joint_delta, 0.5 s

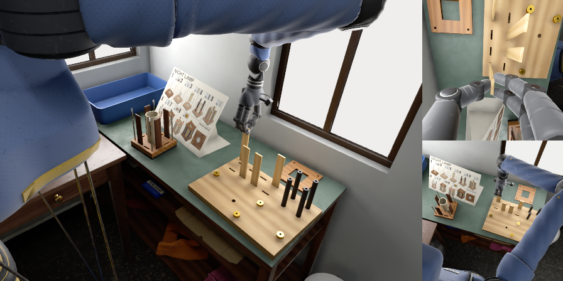R joints 91 35 -115 92 -66 3 -20, 783 -231 971, -6 2 -100, -97 23 6, 0, tips 0 -13 175, 15 10 177, -15 10 177. Torso joints 917. Camera -178 -670 1611, 70 44 -56, 56 -83 5

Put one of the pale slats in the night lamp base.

R532506510524472519513499t500516492i500488495m500488494 T496
